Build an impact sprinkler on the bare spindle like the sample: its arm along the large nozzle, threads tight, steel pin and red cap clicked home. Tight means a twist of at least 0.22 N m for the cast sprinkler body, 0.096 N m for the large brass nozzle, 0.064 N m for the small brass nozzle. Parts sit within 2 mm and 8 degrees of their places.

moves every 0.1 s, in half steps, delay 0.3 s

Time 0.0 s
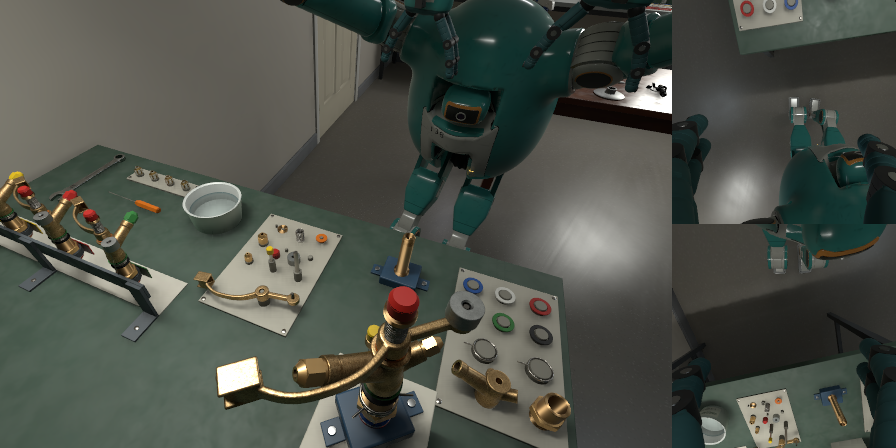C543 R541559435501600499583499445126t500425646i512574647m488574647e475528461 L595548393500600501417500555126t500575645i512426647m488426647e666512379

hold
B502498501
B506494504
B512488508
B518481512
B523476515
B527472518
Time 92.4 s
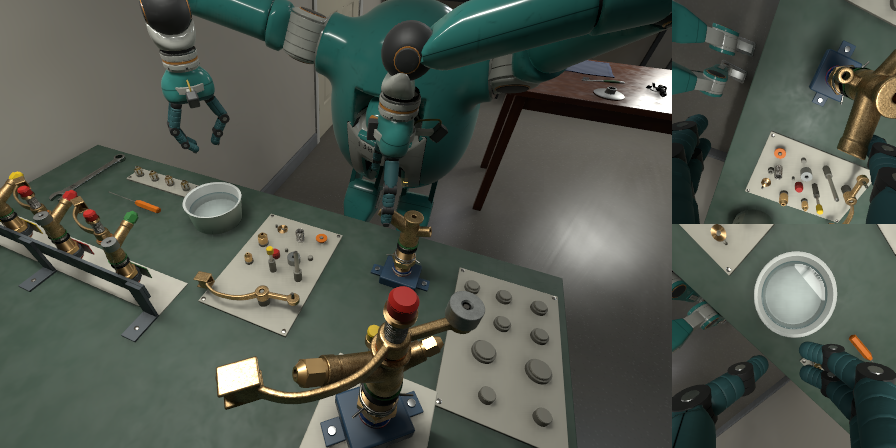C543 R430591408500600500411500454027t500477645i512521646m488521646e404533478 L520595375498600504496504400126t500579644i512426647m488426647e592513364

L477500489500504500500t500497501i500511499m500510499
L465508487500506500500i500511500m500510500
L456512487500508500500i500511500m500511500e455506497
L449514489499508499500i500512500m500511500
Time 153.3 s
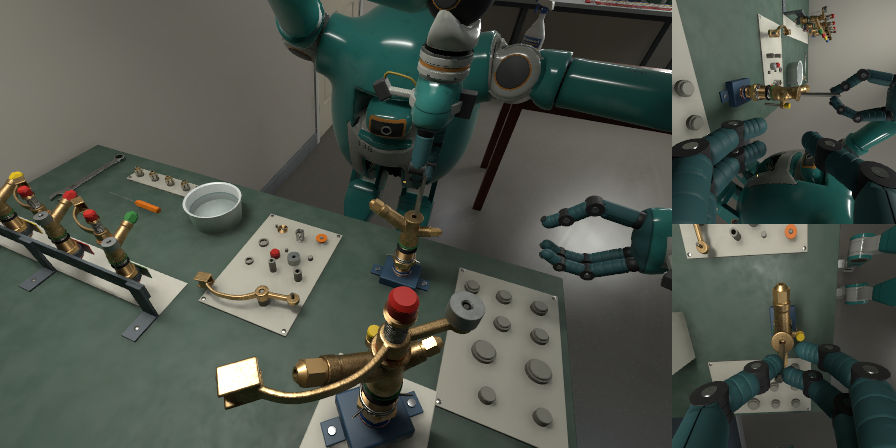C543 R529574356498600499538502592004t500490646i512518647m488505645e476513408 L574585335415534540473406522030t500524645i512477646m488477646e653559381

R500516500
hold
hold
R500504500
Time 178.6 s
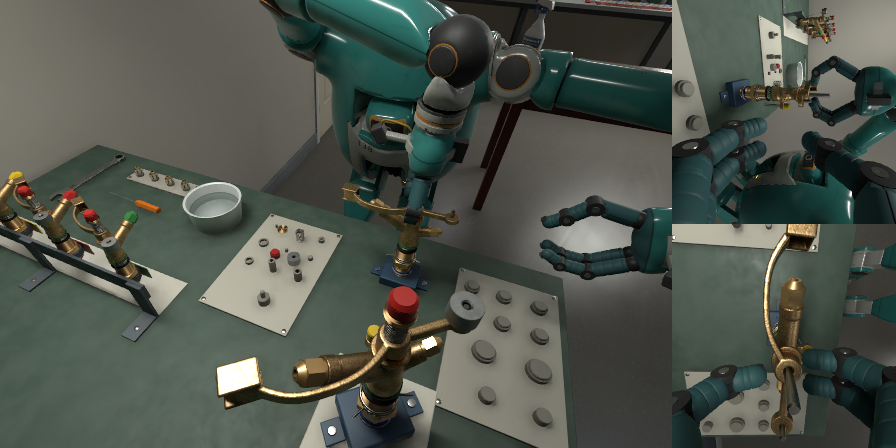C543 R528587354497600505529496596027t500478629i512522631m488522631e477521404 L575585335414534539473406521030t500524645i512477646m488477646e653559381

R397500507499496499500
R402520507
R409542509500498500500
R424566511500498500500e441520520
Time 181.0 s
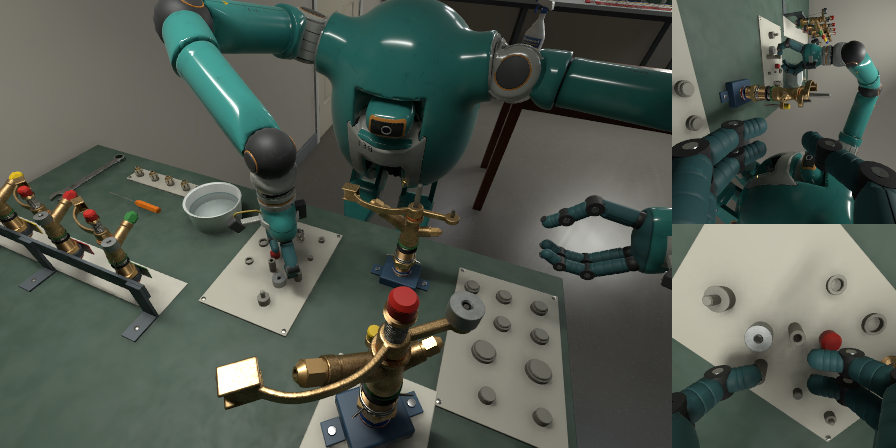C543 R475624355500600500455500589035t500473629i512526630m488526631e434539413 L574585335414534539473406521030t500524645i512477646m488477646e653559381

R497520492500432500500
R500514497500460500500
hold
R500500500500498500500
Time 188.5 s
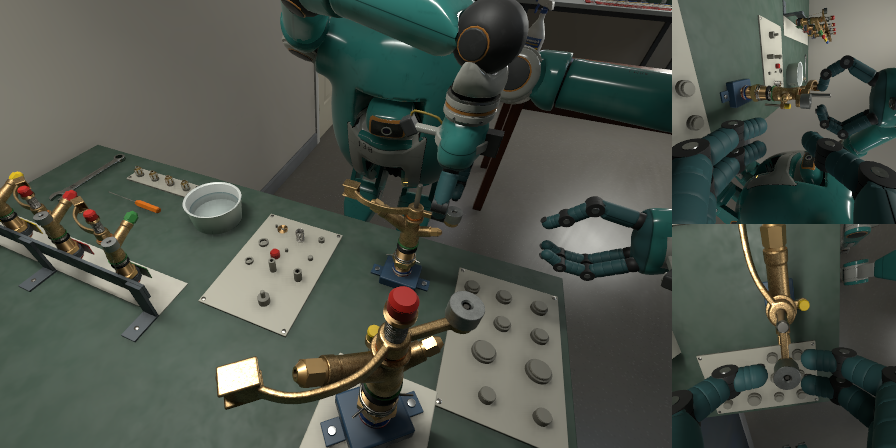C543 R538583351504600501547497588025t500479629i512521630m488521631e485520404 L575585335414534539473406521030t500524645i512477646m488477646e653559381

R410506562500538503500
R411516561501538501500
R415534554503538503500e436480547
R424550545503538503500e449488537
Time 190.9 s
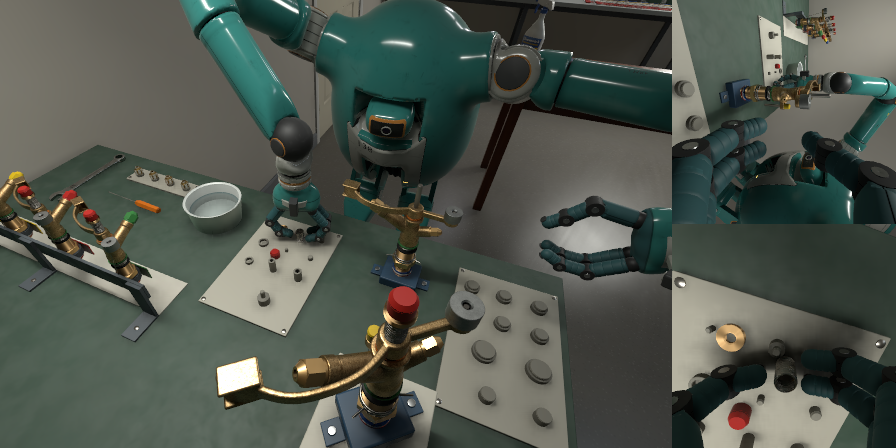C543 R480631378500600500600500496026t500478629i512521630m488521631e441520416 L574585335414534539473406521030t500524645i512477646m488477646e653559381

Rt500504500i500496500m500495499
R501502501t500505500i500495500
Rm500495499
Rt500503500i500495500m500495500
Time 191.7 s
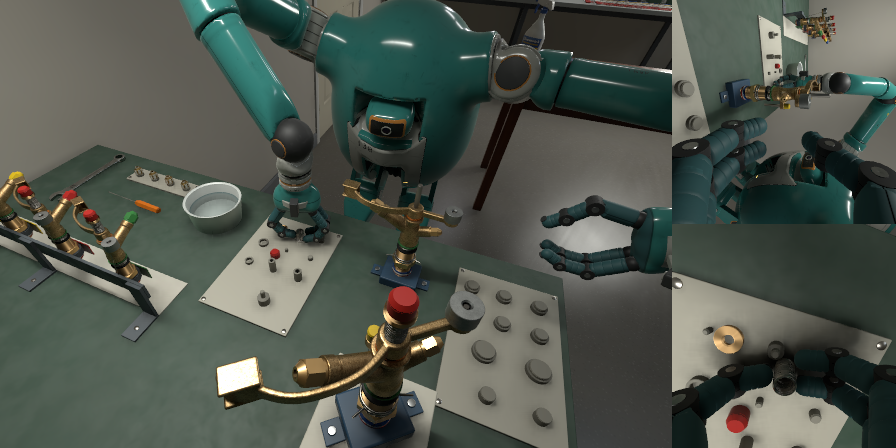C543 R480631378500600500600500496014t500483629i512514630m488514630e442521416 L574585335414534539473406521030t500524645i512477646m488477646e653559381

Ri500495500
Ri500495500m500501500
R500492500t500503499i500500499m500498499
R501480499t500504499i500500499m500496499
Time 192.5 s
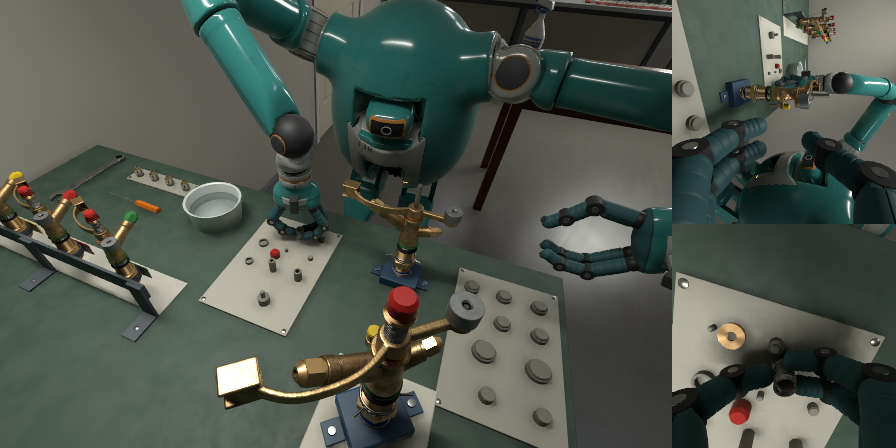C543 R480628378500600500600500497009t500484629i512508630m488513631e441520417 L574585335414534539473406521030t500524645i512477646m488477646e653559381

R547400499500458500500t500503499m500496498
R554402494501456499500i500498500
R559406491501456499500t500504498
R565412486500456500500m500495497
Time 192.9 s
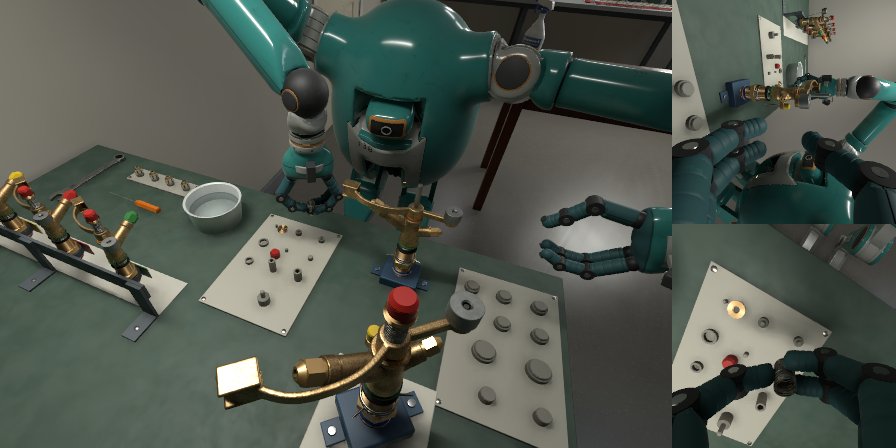C543 R489606378500600499597500526008t500485629i512508630m488513631e442510423 L574585335414534539473406521030t500524645i512477646m488477646e653559381

R571422474500456500500t500505498i500498499m500494497e554482483
R578432462500456500500
R582444449500456500500
R581454439500458500500i500498499m500493497
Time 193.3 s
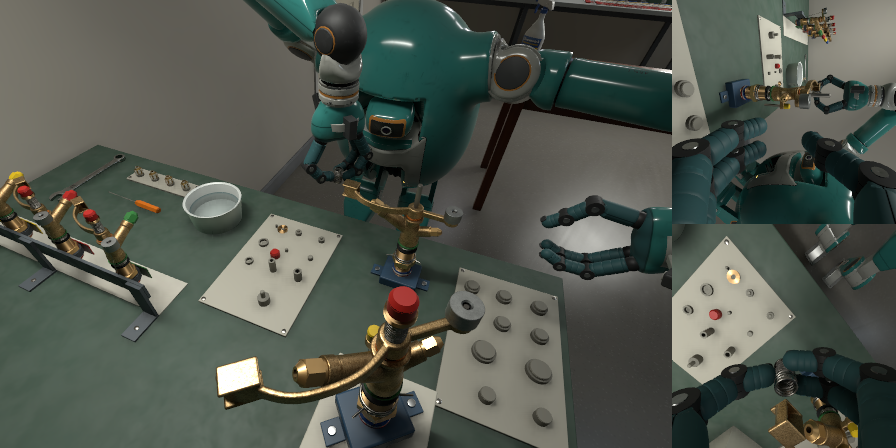C543 R503586375500600500583500556008t500485629i512507630m488513631e450506422 L574585335414534539473406521030t500524645i512477646m488477646e653559381

R581462433501458499500
R579466435500458497500i500497499
R568470446499462499500m500493496
R549478459497470500500t500505497i500498499
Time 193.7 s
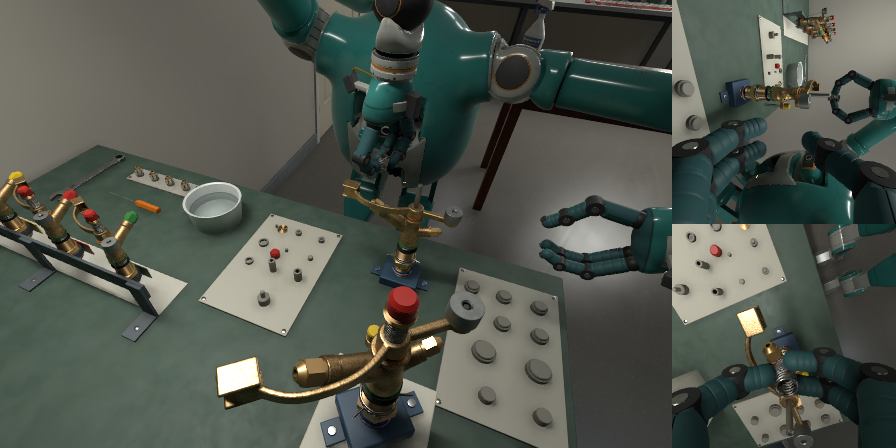C543 R519577364500600500564500577007t500486629i512507630m488513631e462507415 L574585335414534539472406521030t500524645i512477646m488477646e653559381

R525488477497482500500
R507496493
hold
hold
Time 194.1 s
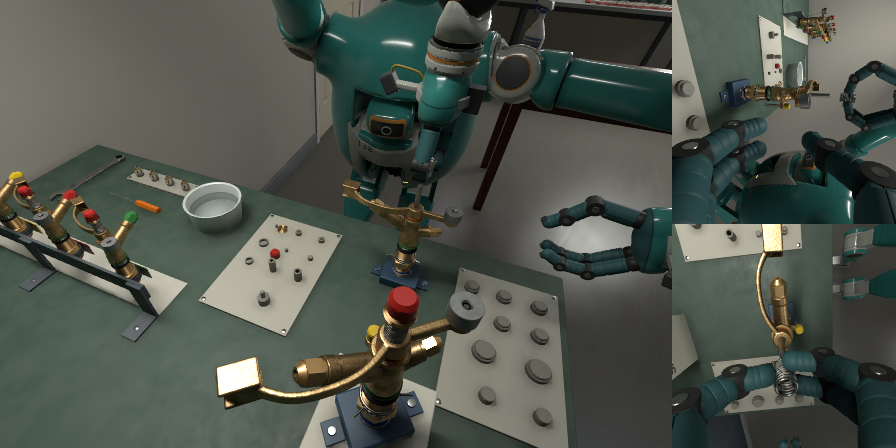C543 R532571354500600500542500591007t500485629i512507630m488513631e479514408 L575585335414534539473406521030t500524645i512477646m488477646e653559381

R493508501503502494500
R487518504506500492500t500504498i500500501
R486520503506500492500t500503499i500501501m500494497
R493516501504500493500
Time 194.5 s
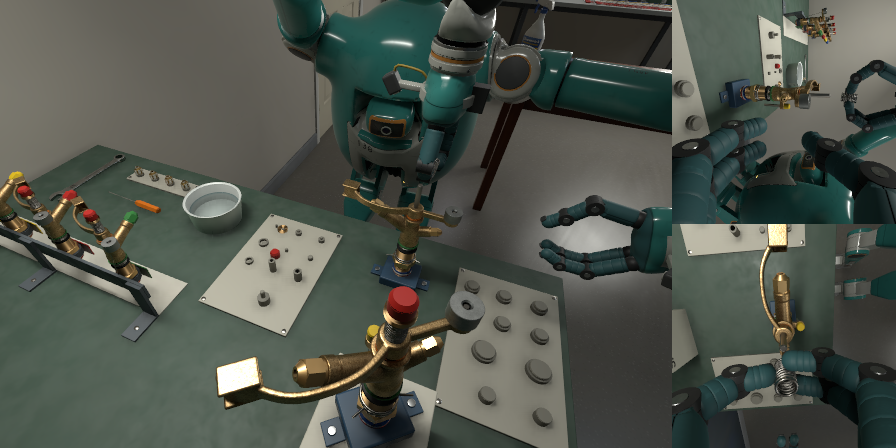C543 R532571354500600500541500591007t500486629i512507630m488513631e480514408 L574585335414534539473406521030t500524645i512477646m488477646e653559381

R499516501t500502499m500495497
R500520500
R500532500
R500544500
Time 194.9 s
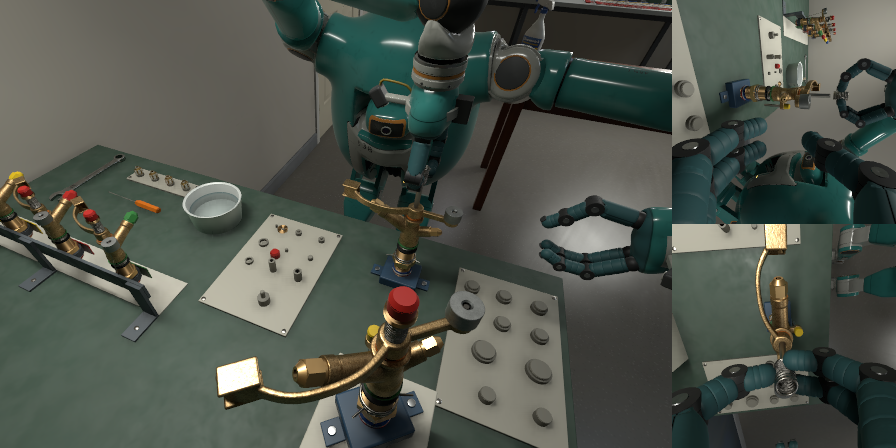C543 R530575354506600504541494591008t500485630i512508631m488513631e475516407 L574585335414534539473406521030t500524645i512477646m488477646e653559381

R500546500t500502499
R500540500m500496498
R500522500
R500506500
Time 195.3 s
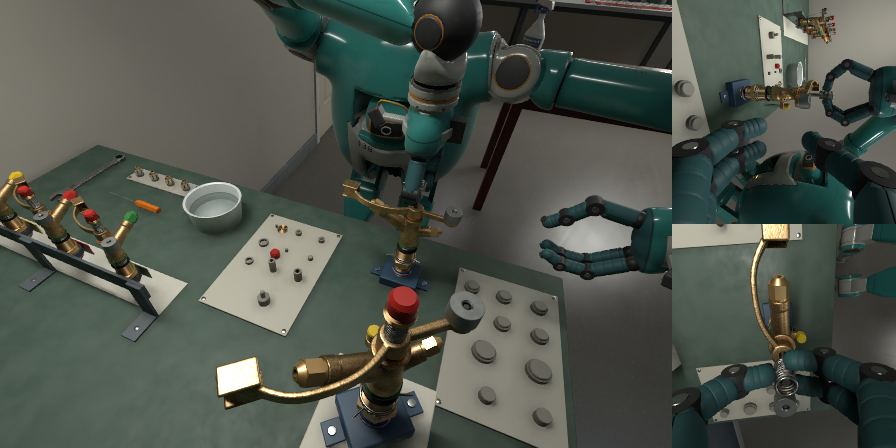C543 R530582354506600504541494591008t500485630i512508631m488513631e473519405 L574585335414534539473406521030t500524645i512477646m488477646e653559381

hold
hold
hold
R503500500
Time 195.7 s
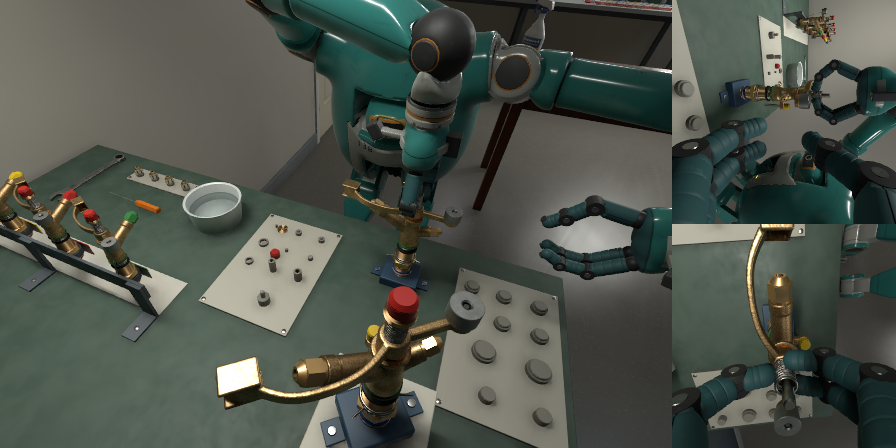C543 R530587354506600504541494591008t500485630i512508631m488513631e473521404 L574585335414534539473406521030t500524645i512477646m488477646e653559381

R504500501
hold
hold
hold
Rt500501500m500498499
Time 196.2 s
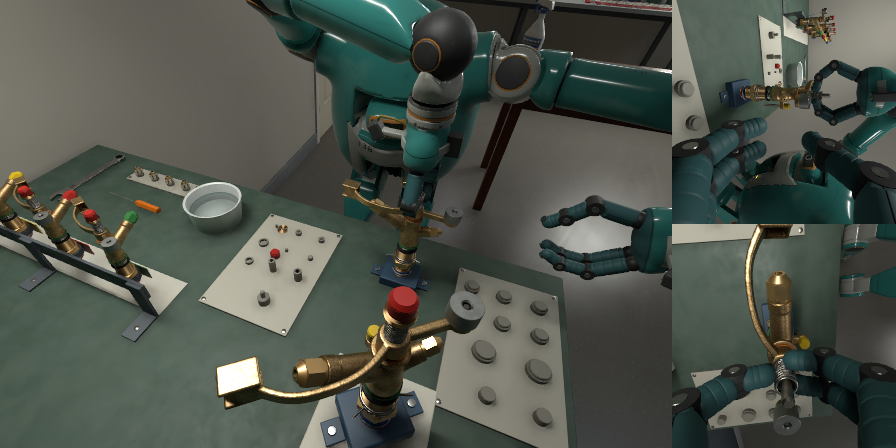C543 R531587355506600504541494591008t500485630i512508631m488513631e473521404 L574585335414534539473406521030t500524645i512477646m488477646e653559381

Rt500501500m500499500
Rt500498500i500502500m500502500
Rt500497500i500503500m500503500
Rt500496500i500505500m500504500
Rt500495500i500509500m500505500
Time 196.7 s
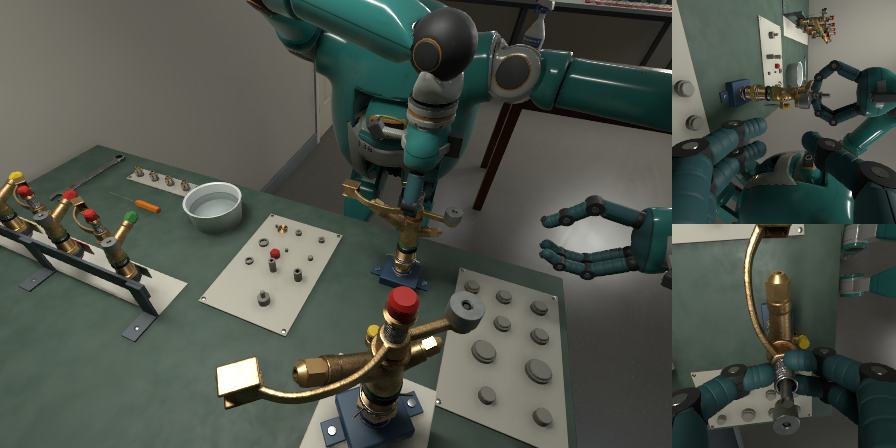C543 R531587355506600504541494591009t500485630i512508631m488513632e473521404 L574585335414534539473406521030t500524645i512477646m488477646e653559381

Rt500498500m500503500
R501500499m500501499
Rt500501500
hold
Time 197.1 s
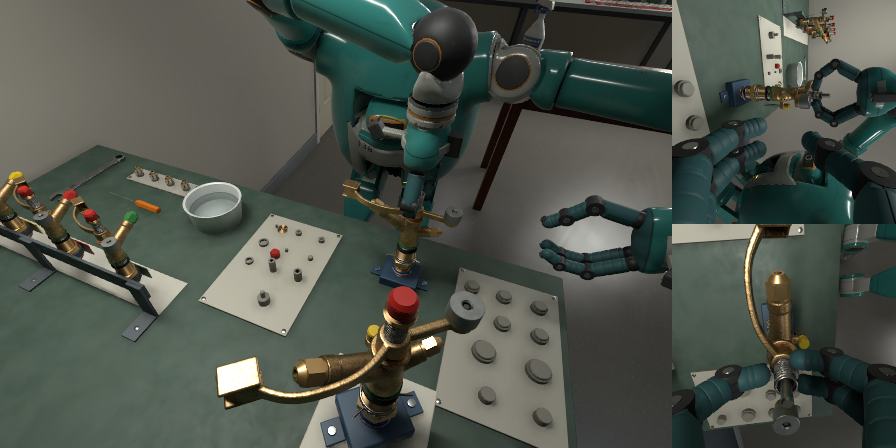C543 R531587355506600504541494591019t500480630i512514631m488518632e473521404 L574585335414534539473406521030t500524645i512477646m488477646e653559381

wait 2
R499494501t500496500i500505500m500505500
R497484500
R499466499
R494456500
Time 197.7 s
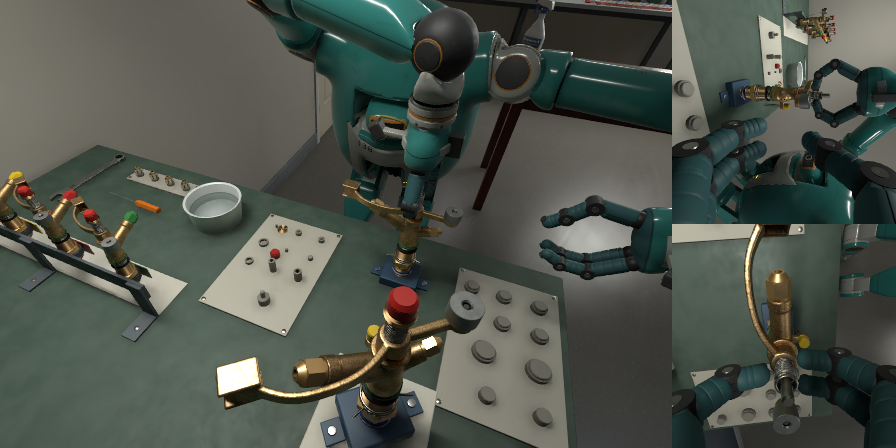C543 R531586354506600504541494591020t500481630i512518631m488518631e473521404 L574585335414534539473406521030t500524645i512477646m488477646e653559381

R476462510
R453478521e459472521
R432496531499498501500e438472528
R419508538e421482531
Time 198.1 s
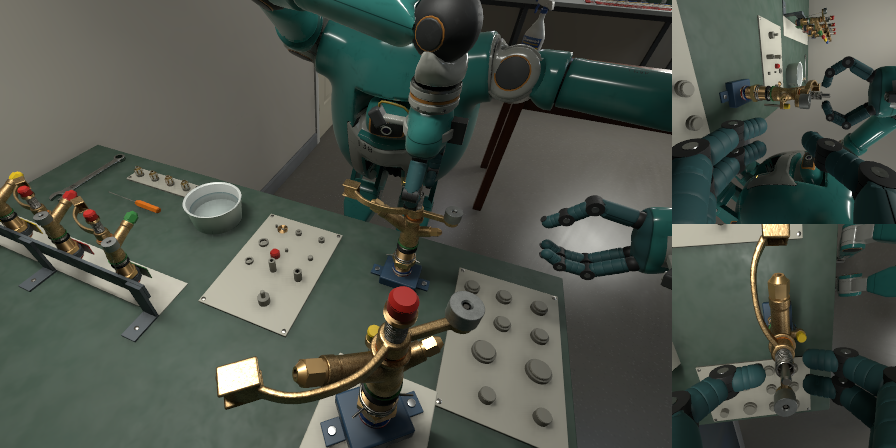C543 R530579355506600504541494591029t500477630i512523631m488522631e472518406 L575585335414534539473406521030t500524645i512477646m488477646e653559381

R412522543500500503500
R410534545500500503500
R414548547500500503500
R418556545
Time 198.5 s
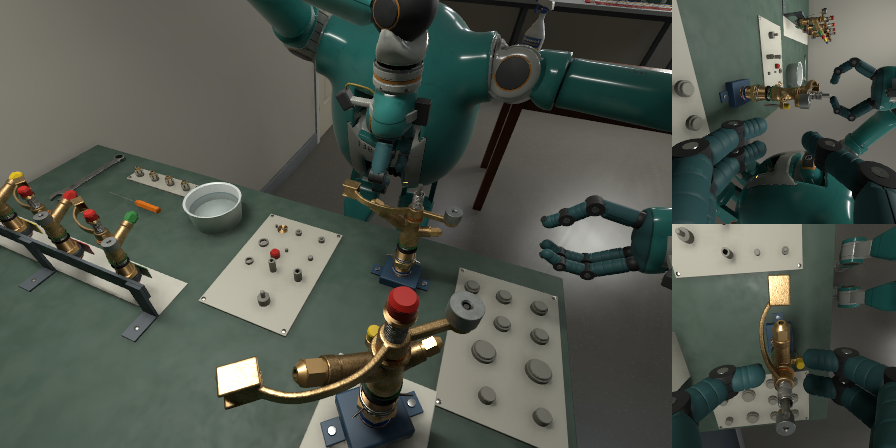C543 R517578361505600503540495592029t500477630i512523631m488523631e460514411 L575585335414534539473406521030t500524645i512477646m488477646e653559381

R426568540500498503500
R432574537
R439580535499500501500e451524524
R442582533497500503500e459522521
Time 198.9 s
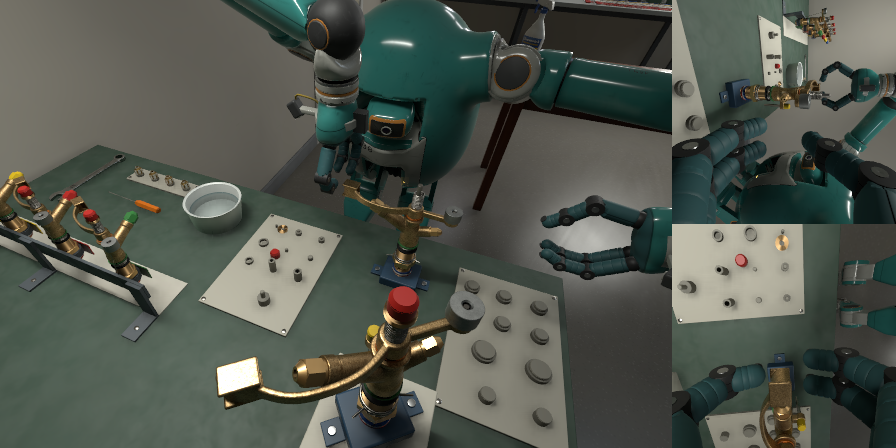C543 R498588370504600502540496591029t500477630i512523631m488523631e442515419 L574585335414534539473406521030t500524645i512477646m488477646e653559381

R446582531
R451582527500500503500
R455580525500498503500
R458574523
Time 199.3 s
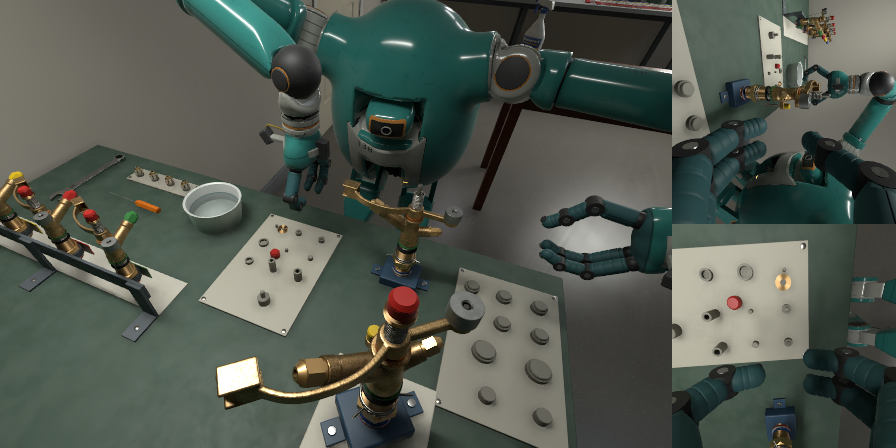C543 R484605378502600501539498592029t500477630i512523631m488523631e431520425 L574585335414534539473406521030t500524645i512477646m488477646e653559381

R465562518499500501500
R473552516e490518501
R486530508e499506499
Re497504500
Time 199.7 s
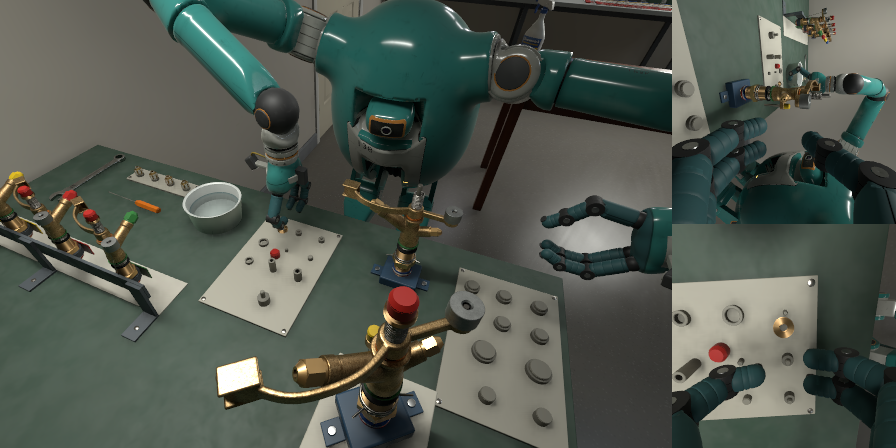C543 R474622383501600501538499592029t500477630i512523631m488523631e424528427 L574585335414534539473406521030t500524645i512477646m488477646e653559381

hold
hold
hold
hold
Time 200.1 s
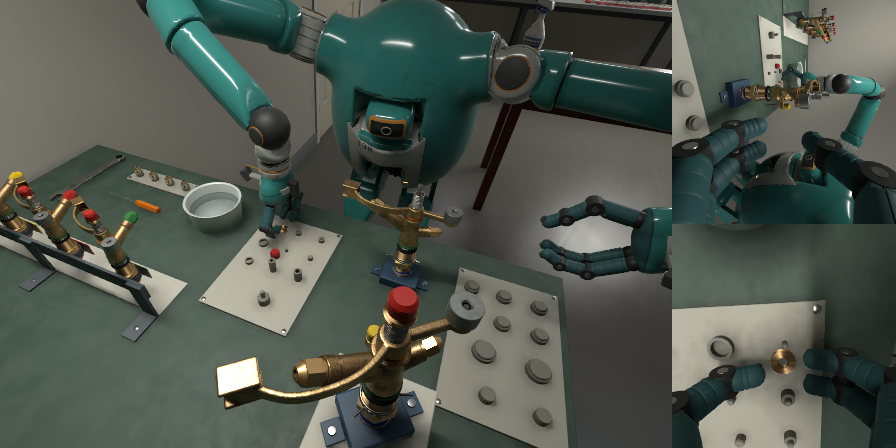C543 R470629385500600500539499592029t500477630i512523631m488523631e422531427 L574585335414534539473406521030t500524645i512477646m488477646e653559381

R497508500
R494518500
R497520500
R500512500499500501500
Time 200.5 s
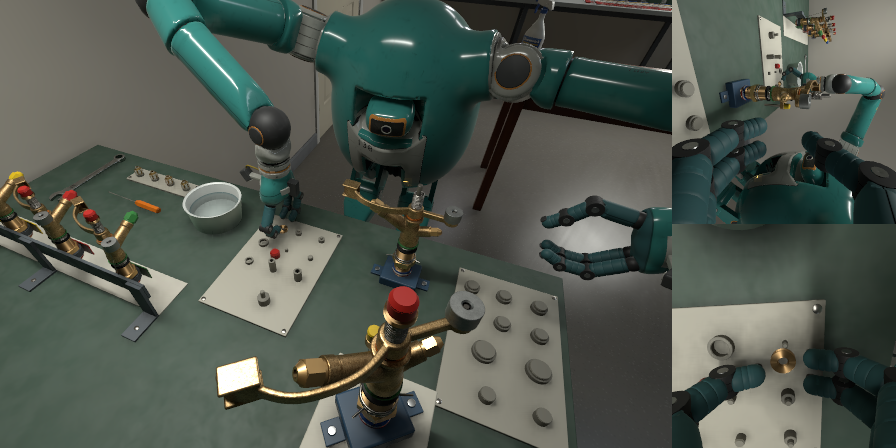C543 R470629385500600500539500592029t500477630i512523631m488523631e422531427 L574585335414534539473406521030t500524645i512477646m488477646e653559381

R500506500
hold
hold
hold
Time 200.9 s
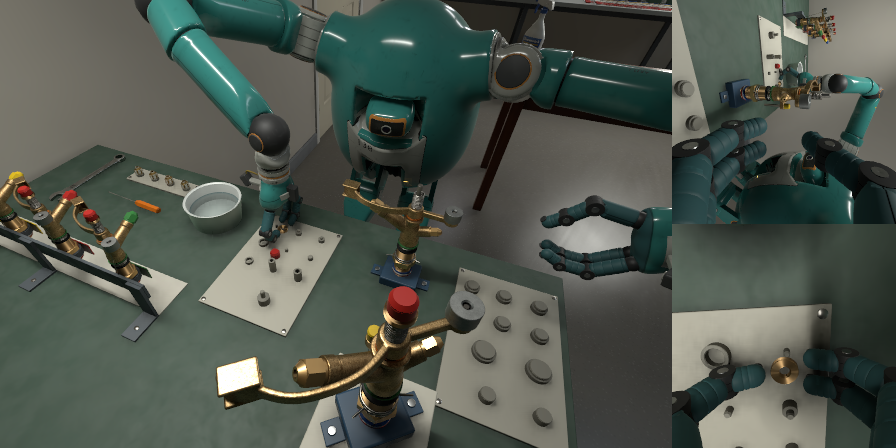C543 R469633385500600500538500592029t500477630i512523631m488523631e422532426 L574585335414534539473406521030t500524645i512477646m488477646e653559381

Rt500507500i500491500m500492500
Ri500488500m500488500
hold
Ri500495500m500495500
Rt500499499i500500499m500499499
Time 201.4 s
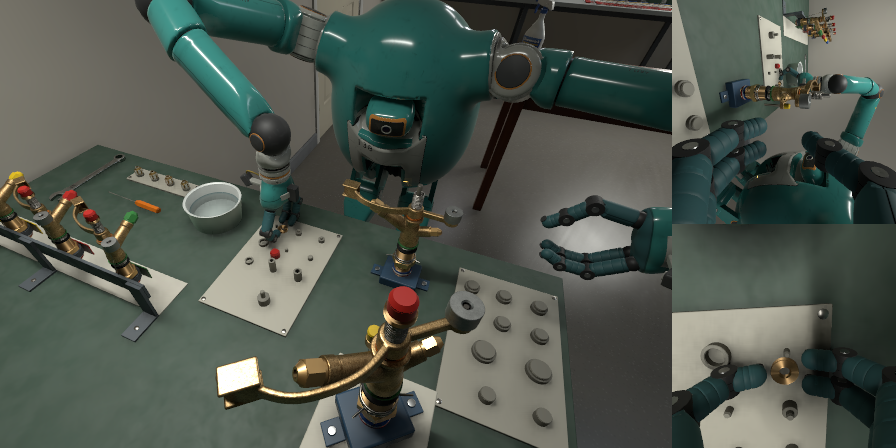C543 R469633385500600500538500592018t500481629i512517631m488517631e422533426 L574585335414534539473406521030t500524645i512477646m488477646e653559381

Rt500501498i500500498m500498498
Rt500503497i500498498m500496497
Rt500504498
Rt500505498i500496499m500494498
hold
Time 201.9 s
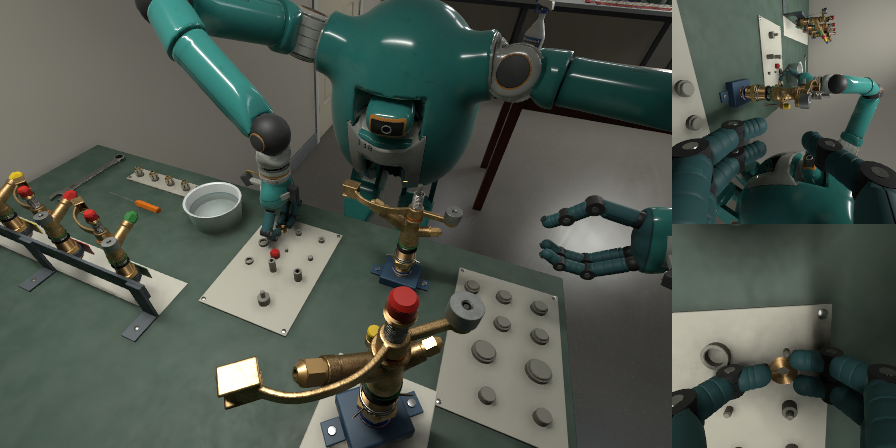C543 R469633385500600500538500592015t500482629i512512630m488514630e422533426 L574585335414534539473406521030t500524645i512477646m488477646e653559381

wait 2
Ri500496498
hold
R499498499
R499490499
R507472496
R521448490
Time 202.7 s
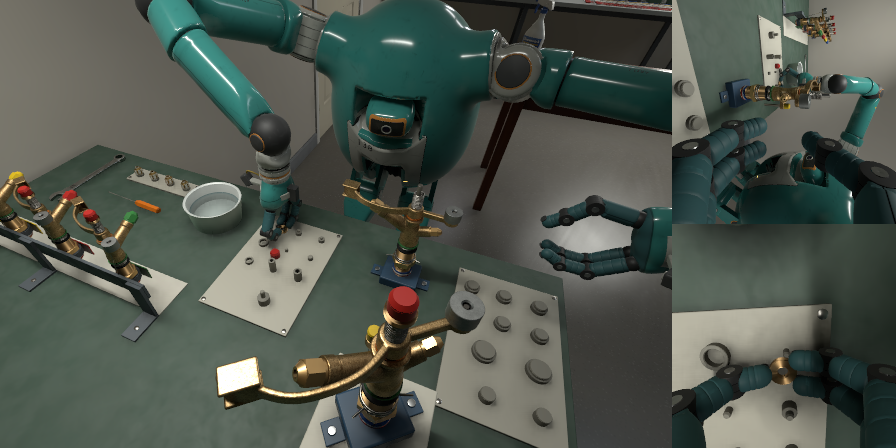C543 R469633385500600500539500592014t500482629i512512630m488514631e422533426 L574585335414534539473406521030t500524645i512477646m488477646e653559381

R535430482
R544418476e531454494
R548412475
R552408476
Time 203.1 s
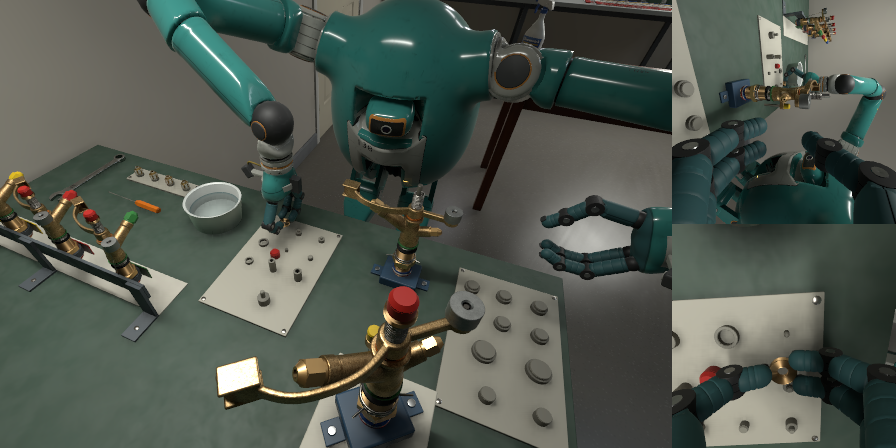C543 R474623383500600500539501592014t500482629i512512630m488514631e424528427 L574585335414534539473406521030t500524645i512477646m488477646e653559381

R555406473500502500500
R558410470
R562414469
R566420467
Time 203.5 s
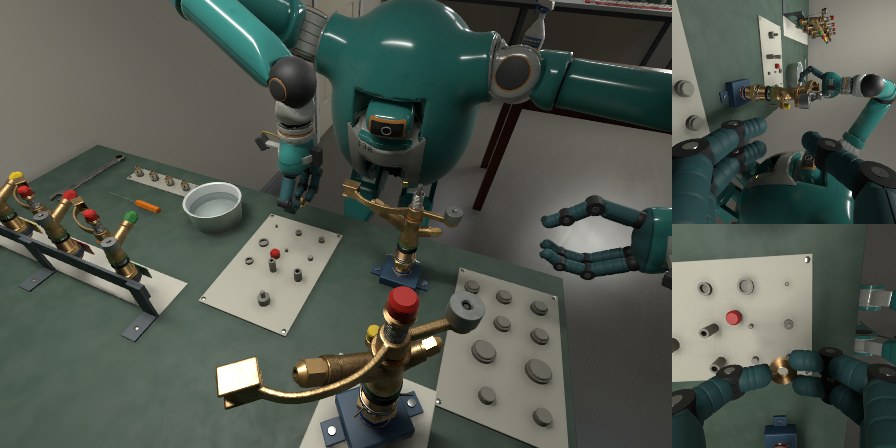C543 R483605378500600500539501592014t500482629i512512630m488514631e430520425 L574585335414534539473406521030t500524645i512477646m488477646e653559381

R574428463
R579436458e578478467
R585446455500502500500e586486465
R589458453e590496463
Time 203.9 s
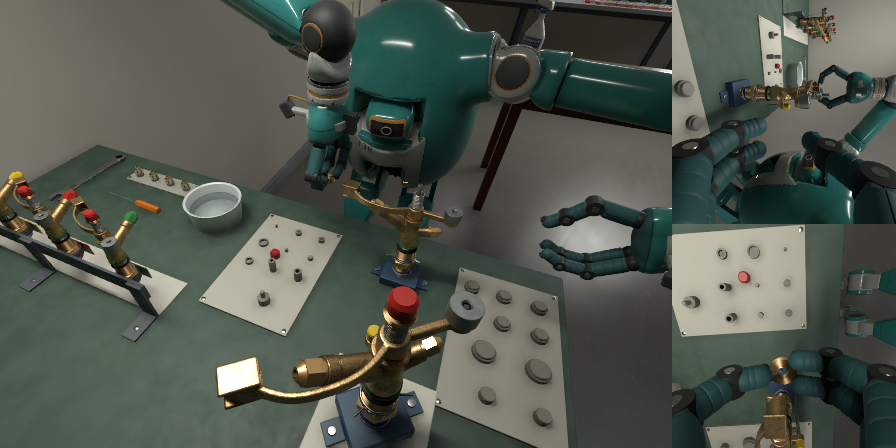C543 R499585371500600500540500592014t500482629i512512630m488514631e444512420 L574585335414534539472406521030t500524645i512477646m488477646e653559381

R588468455e589506465
R583472456e589508470
R574480460
R562486466
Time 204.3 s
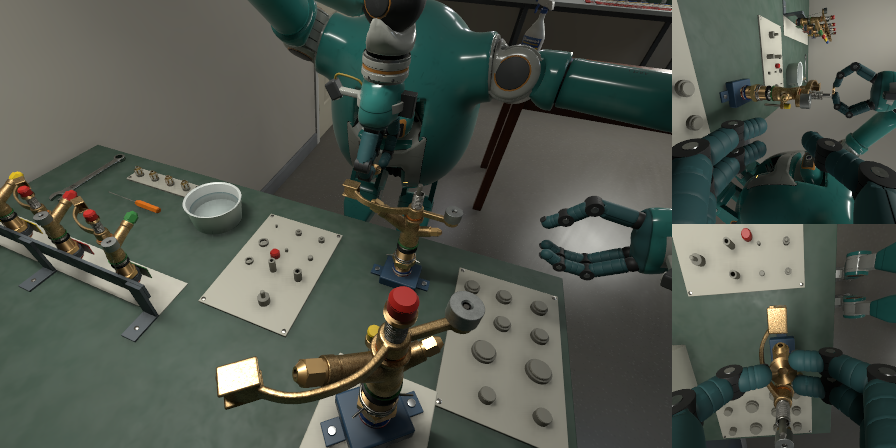C543 R519575361499600500540500591014t500482629i512512630m488514631e464511412 L574585335414534539473406521030t500524645i512477646m488477646e653559381

R542492477499502499500
R518496490
R503498497
hold
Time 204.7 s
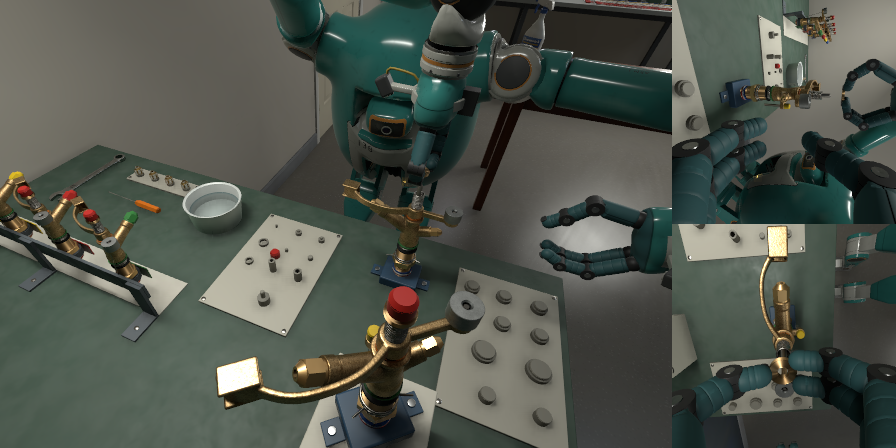C543 R531572354499600500541500591014t500482629i512512630m488514631e477514408 L575585335414534539473406521030t500524645i512477646m488477646e653559381

hold
R494512503
R490522507501500499500
R490522504t500505499i500495497
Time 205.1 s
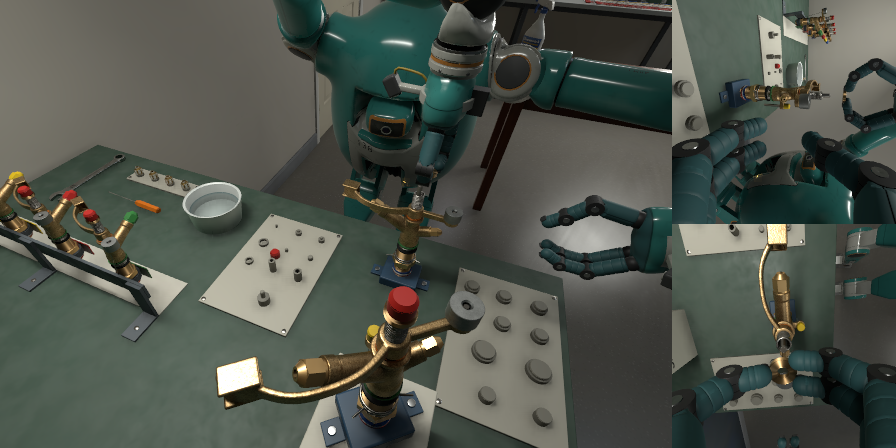C543 R532572354500600500541500591014t500482629i512512630m488514631e480514407 L574585335414534539473406521030t500524645i512477646m488477646e653559381

R493518501500500497500
R499518501
R500518500500500500500
R500522500t500507497i500497499m500493497
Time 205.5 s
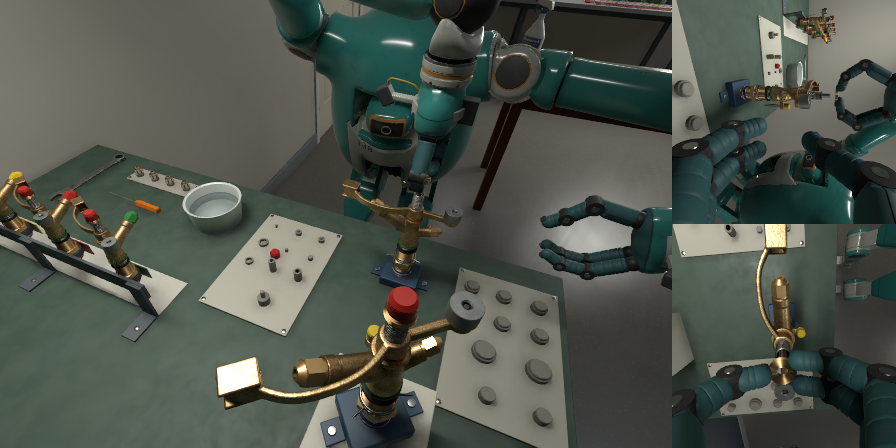C543 R531576355501600500541499591013t500482630i512511629m488514631e476515407 L574585335414534539473406521030t500524645i512477646m488477646e653559381

R503524500t500505498i500498500m500494498
R503516500
hold
hold
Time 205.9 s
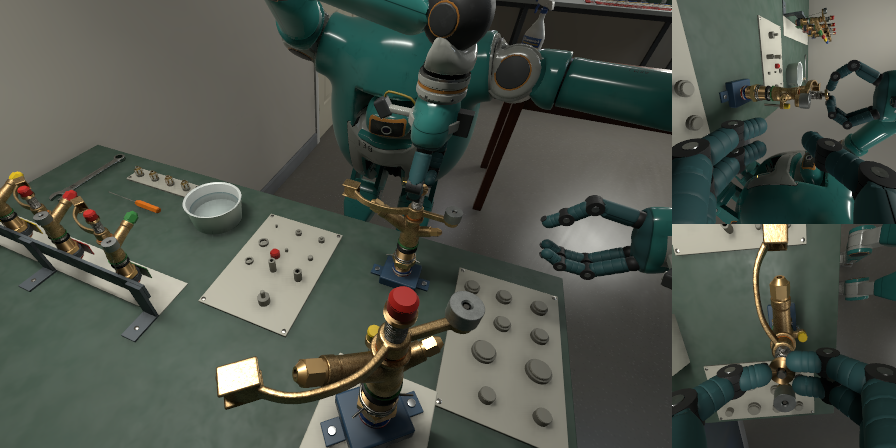C543 R531581355501600500541499591013t500482630i512510629m488514631e476517406 L574585335414534539473406521030t500524645i512477646m488477646e653559381

R500504500t500504498m500495497
Rt500501499i500499499m500498499
R500502500t500499500i500501500m500501500
Rt500498500i500502500m500502500
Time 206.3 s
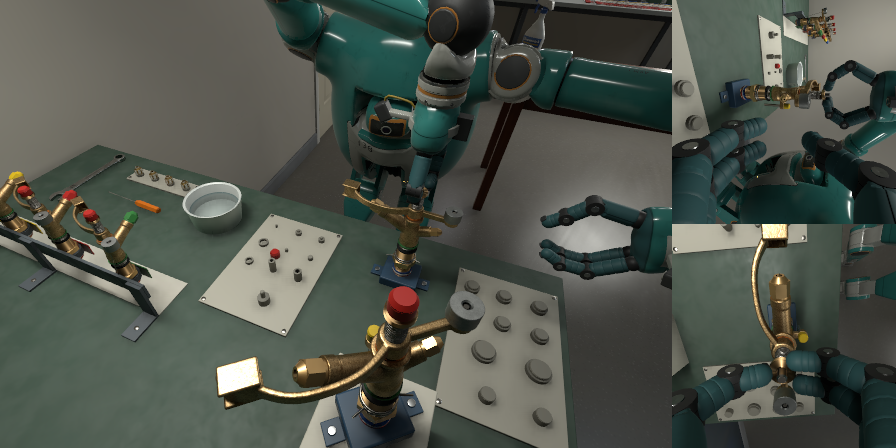C543 R531581355501600500541500591013t500482630i512510629m488514632e476517406 L574585335414534539473406521030t500524645i512477646m488477646e653559381

R500498500t500496500i500504500m500504500
R500494500t500495500i500505500m500505500
R500482500t500496500i500509501m500507500
R496474501i500508501m500505499
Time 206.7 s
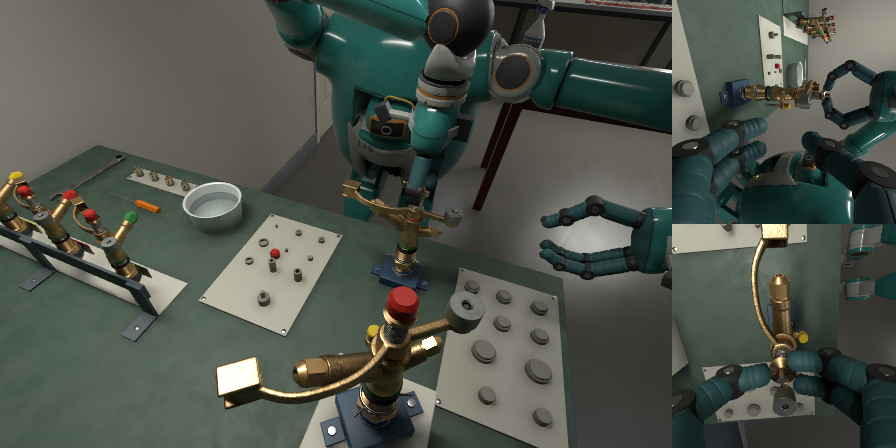C543 R531581355501600500541499591015t500481630i512511629m488515632e476517406 L574585335414534539473406521030t500524645i512477646m488477646e653559381

R475478506500504500500i500506501
R449490511500510500500
R426500514500514500500
R412508517500516500500t500501500i500501500
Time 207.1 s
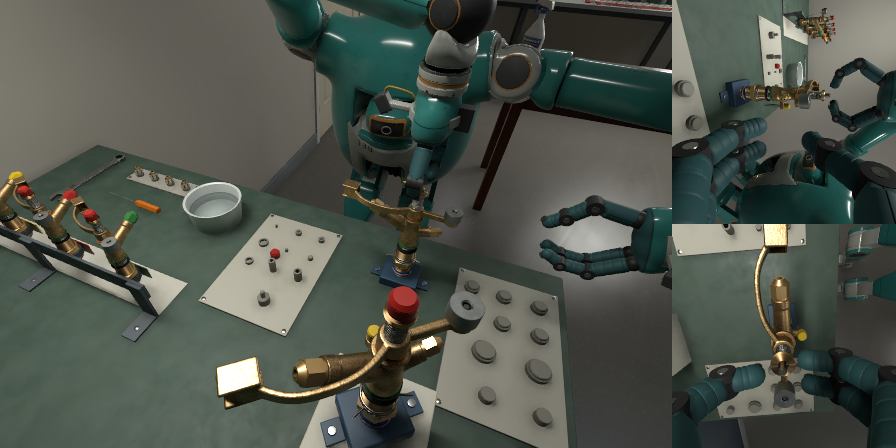C543 R530577355501600500541499591027t500477630i512519630m488521631e476516407 L575585335414534539473406521030t500524645i512477646m488477646e653559381

R404518520501518501500e424488531
R400526521501520501500
R401532520501520501500
R402542518500518500500
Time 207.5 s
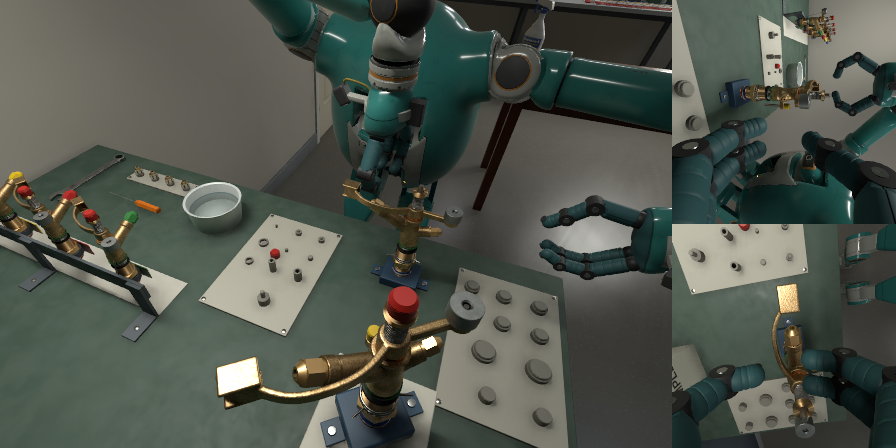C543 R513578358501600500551500586028t500477630i512521630m488522631e463513411 L574585335414534539473406521030t500524645i512477646m488477646e653559381

R412556517500518500500
R422566516501520501500
R434578513501520501500
R443584509500518503500
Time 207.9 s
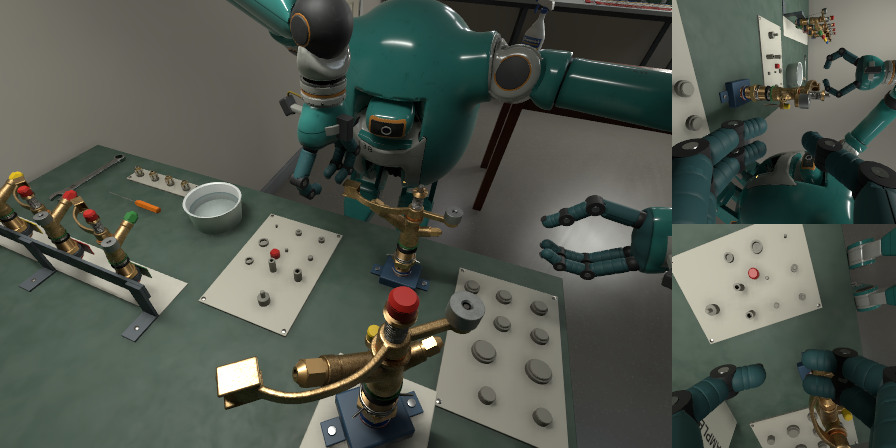C543 R490587363501600500564499577028t500477630i512522630m488522631e442514420 L574585335414534539473406521030t500524645i512477646m488477646e653559381

R452588509499518501500e476526501
R458590509500518500500
R462588507500518500500
R467582504500518500500
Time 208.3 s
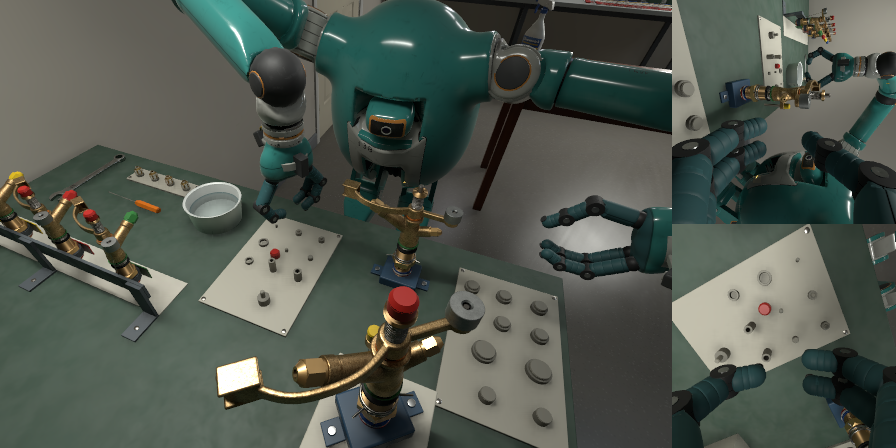C543 R478603365500600500573500568028t500477630i512522630m488522631e436519421 L574585335414534539473406521030t500524645i512477646m488477646e653559381

R472570503499516501500
R479556501500514503500
R489532503
R497510500500502500500
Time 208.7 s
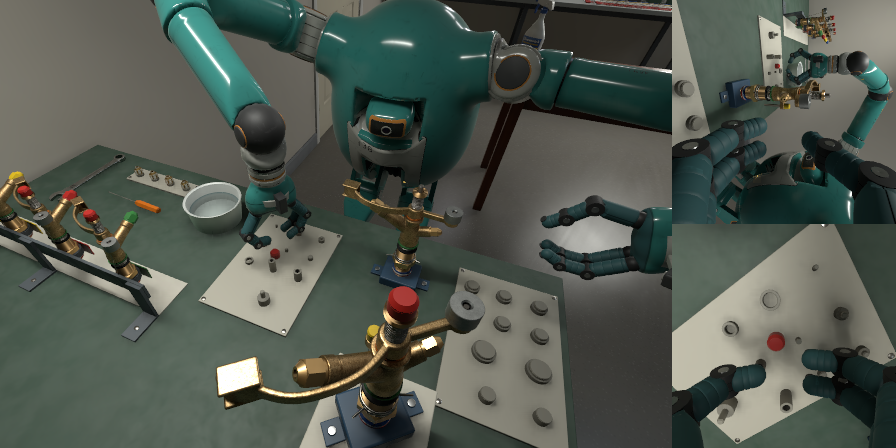C543 R470621366501600500582499557028t500477630i512522630m488522631e431527420 L574585335414534539472406521030t500524645i512477646m488477646e653559381

hold
hold
R500514500
R500528500
R499524501
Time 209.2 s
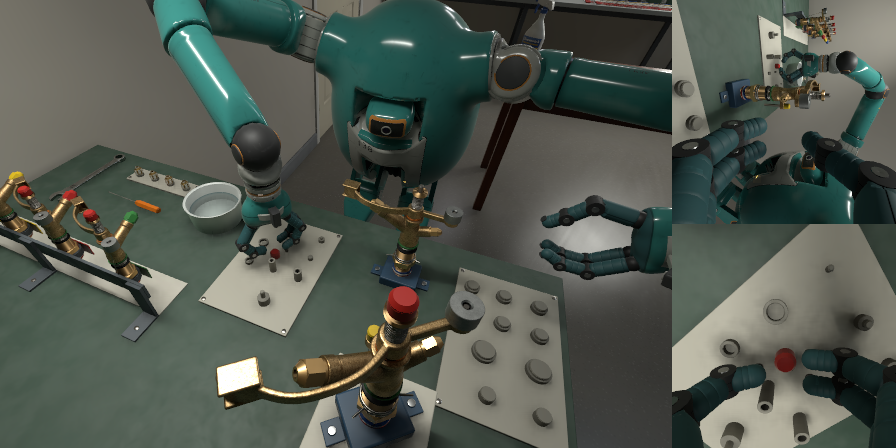C543 R468627366500600500584500553028t500477630i512522630m488522631e431530419 L574585335414534539473406521030t500524645i512477646m488477646e653559381

R499512499
R500504500
hold
hold
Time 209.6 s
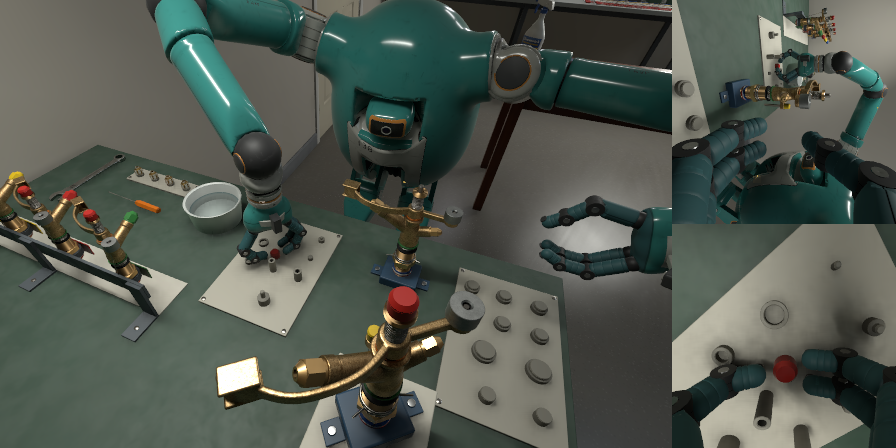C543 R468631366500600500584500554028t500477630i512522630m488522631e431533417 L574585335414534539473406521030t500524645i512477646m488477646e653559381

hold
R500502500t500505500i500495500m500495500
hold
R500502500m500495500
Rt500503500i500495500m500495500
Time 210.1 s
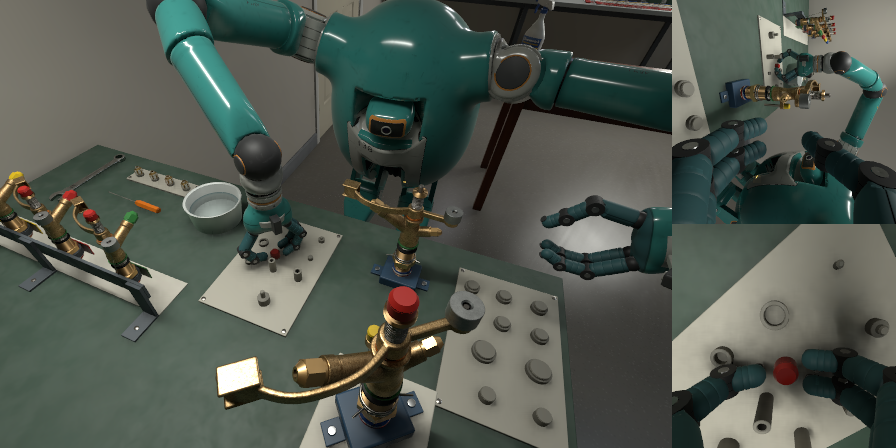C543 R468632366500600500584500554026t500478630i512521630m488521631e431533417 L574585335414534539473406521030t500524645i512477646m488477646e653559381

Rt500503500i500495500m500495500
Ri500495500m500495500
Rt500503500i500495500m500495500
Rt500502498i500498499m500498499
